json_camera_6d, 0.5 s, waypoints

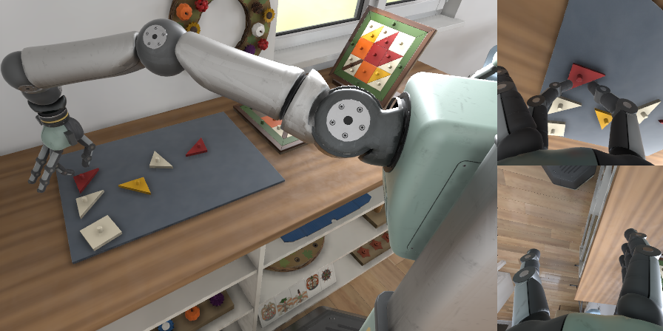R 607 -158 802, -3 75 66, -74 -46 49, 126, tips 0 -75 145, 23 74 147, 0 74 147, -23 74 147. L -454 2 857, -2 74 67, 63 -51 58, 23, tips 0 21 145, 23 -102 129, 0 -19 146, -23 -102 129. Base. Camera 646, 3 -74 -67
{"right": {"position": [0.607, -0.158, 0.802], "rotation": [-0.670, 0.476, -0.570, -0.742, -0.455, 0.492], "gripper": 0.126, "thumb": [0.000, -0.075, 0.145], "index": [0.023, 0.074, 0.147], "middle": [0.000, 0.074, 0.147], "ring": [-0.023, 0.074, 0.147]}, "left": {"position": [-0.454, 0.002, 0.857], "rotation": [-0.778, -0.437, 0.452, 0.628, -0.514, 0.584], "gripper": 0.023, "thumb": [0.000, 0.021, 0.145], "index": [0.023, -0.102, 0.129], "middle": [0.000, -0.019, 0.146], "ring": [-0.023, -0.102, 0.129]}, "base": [0.000, 0.000, 0.000]}

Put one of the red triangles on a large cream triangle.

{"right": {"position": [0.606, -0.158, 0.802], "rotation": [-0.670, 0.477, -0.569, -0.742, -0.455, 0.492], "gripper": 0.126, "thumb": [0.000, -0.075, 0.145], "index": [0.023, 0.074, 0.147], "middle": [0.000, 0.074, 0.147], "ring": [-0.023, 0.074, 0.147]}, "left": {"position": [-0.454, 0.021, 0.871], "rotation": [-0.778, -0.439, 0.450, 0.628, -0.514, 0.585], "gripper": 0.023, "thumb": [0.000, 0.020, 0.145], "index": [0.023, -0.102, 0.129], "middle": [0.000, -0.018, 0.146], "ring": [-0.023, -0.103, 0.130]}, "base": [0.000, 0.000, 0.000]}
